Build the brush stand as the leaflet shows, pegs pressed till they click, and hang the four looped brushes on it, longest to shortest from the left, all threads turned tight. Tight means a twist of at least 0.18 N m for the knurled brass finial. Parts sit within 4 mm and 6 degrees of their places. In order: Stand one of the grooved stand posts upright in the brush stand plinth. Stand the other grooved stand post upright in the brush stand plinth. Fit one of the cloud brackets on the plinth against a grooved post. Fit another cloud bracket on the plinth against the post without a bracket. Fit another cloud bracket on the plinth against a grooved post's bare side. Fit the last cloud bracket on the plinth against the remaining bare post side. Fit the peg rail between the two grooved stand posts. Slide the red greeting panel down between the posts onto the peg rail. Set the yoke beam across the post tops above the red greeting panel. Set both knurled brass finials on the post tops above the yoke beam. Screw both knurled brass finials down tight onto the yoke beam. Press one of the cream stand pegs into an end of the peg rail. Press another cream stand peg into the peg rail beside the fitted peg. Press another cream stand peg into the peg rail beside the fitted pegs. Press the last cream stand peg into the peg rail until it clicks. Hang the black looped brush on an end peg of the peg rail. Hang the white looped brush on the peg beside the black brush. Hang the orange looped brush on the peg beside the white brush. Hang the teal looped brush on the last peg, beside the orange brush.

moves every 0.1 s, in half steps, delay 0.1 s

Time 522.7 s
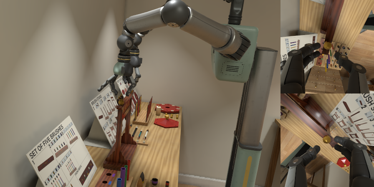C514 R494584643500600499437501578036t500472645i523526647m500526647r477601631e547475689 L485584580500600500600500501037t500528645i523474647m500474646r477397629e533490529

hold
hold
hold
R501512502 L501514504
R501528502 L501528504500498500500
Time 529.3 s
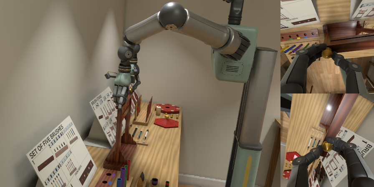C514 R492595644500600500403500476019t500481644i523507646m500518647r477580645e539499697 L487596582501600500545499589018t500517644i523490646m500482646r477422645e531492531

R505496502500540500500t500499500i500501500m500500501 L502496499501542502500t500499500i500501500m500501500
R503494503500496500500m500501500 L503494503500498500500t500501500i500499500m500499500
R503490501500466500500t500499500i500501500 L503490503500466500500
R500486500498438501500t500499500i500501500m500501499 L506486504500438500500t500501500i500499500m500499500
R498488501498412501500t500499500e504472483 L506484504500412500500i500499500m500499500
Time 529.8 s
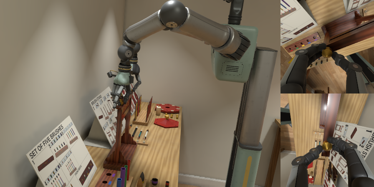C514 R492594644500600500401500487023t500479645i523509647m500520647r477580645e539500698 L487595581500600500555500583021t500519645i523488647m500480646r477422645e532491531

R496490501500394500500t500495499i500505499m500505499r500501499 L506486504500394500500t500505500i500494500m500495500r500498499
R497490499500390500500t500492500i500512499m500506500r500512493 L504488505500390500500t500508499i500487499m500493500r500488494
R499492496498392501500t500493500i500517499m500505500r500517490 L503492507500390500500t500508499i500486499m500495500r500486492
R501496497498388501500t500497500i500512500m500501500r500516489e507472478 L502496510500388500500t500504500i500492500m500498500r500486492
R503498497500388500500i500506500r500511492 L499498509500390500500t500501500m500501500r500487491
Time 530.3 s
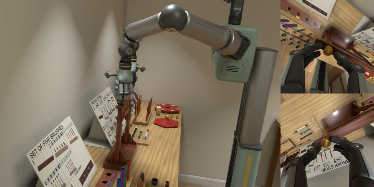C514 R491592643500600500455500411034t500473645i523522646m500525647r477592638e541492694 L487593583500600500461500592034t500526645i523477646m500475647r477411639e532495529

R505498496500390500500t500502500i500501500r500508494 L499498509500390500500t500499500r500489492e493504511
R507498495498390501500r500506495 L498498507500388500500r500492493e494496513
R506496498498390501500 L498496505500390500500t500499500i500501500r500495496
R507498497498390501500e501494487 L498496505500390500500e495504508
R507500497500390500500r500503497e500504494 L497498503500388500500e495494510
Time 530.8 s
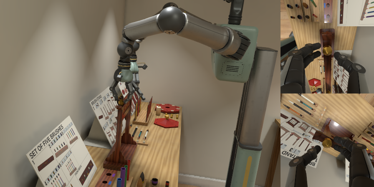C514 R491592641500600500555500416033t500474645i523525646m500524647r477600632e543484688 L486593584500600500401500514033t500526645i523476646m500476647r477398630e530497530

R508498499500390500500e499504496 L496498501500390500500
R509498501498390501500e500498496 L496498500500390500500e497500508
R509498501498390501500r500503497e501496497 L497498497500390500500e498498507
R510498503498390501500e501498497 L499496498501390502500
R510498505498388501500e499504503 L501498497500388500500e497504503
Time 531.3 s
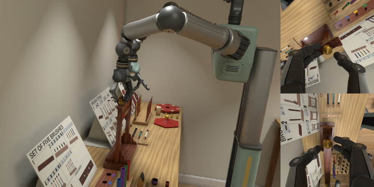C514 R493592641500600500600500503032t500474645i523525646m500524647r477599632e544483687 L484592584500600500437500422033t500526645i523476646m500476647r477397629e530496531

R510498505498390501500r500503498e499504503 L500498496500390500500e498500505
R509498507499390503500e500500500 L500496496500390500500
R507498508499388503500r500504496e499502503 L502500495500388500500e499500503
R505498509500388500500r500502498e497506503 L505498496500390500500
R505498509500390500500e498504501 L505496496500390500500e499506498
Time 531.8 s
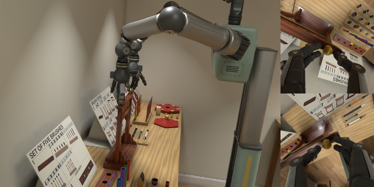C514 R494592642500600500549500587032t500474645i523525646m500524647r477602630e544482689 L483593582500600500534500406033t500526645i523476646m500476647r477397629e530497530

R503502507498388501500e499502498 L507502495500388500500e500502500
R501504508498390501500e496508501 L507504497501390502500e500502500
R501508508500388500500t500503500i500497500m500497500e495508498 L508506499500388500500t500497500i500503500m500503500e499514496
R500512506500390500500t500504500i500496500m500495500 L510512498500390500500t500496500i500504500m500505500e496524495
R500512504498416501500t500504500 L507510502500416500500t500496500i500504500
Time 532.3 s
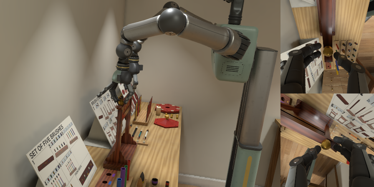C514 R494594644500600500449500586030t500475645i523524646m500523646r477603629e544482690 L485594581500600500598500482031t500525645i523477646m500477647r477397629e531498529

R501504504498462501500t500504500i500496500m500495500 L506504500500462500500t500496500i500504500m500505500
Rt500504500i500496500m500495500 Lt500496500i500504500m500505500
R503498503500504500500t500504500i500496500m500495500 L503498503500502500500t500496500i500504500m500505500
R503498503t500499500i500496500m500499500 Lt500496500i500504500m500505500
Rt500499500i500496501 Lt500501500i500504500m500501500
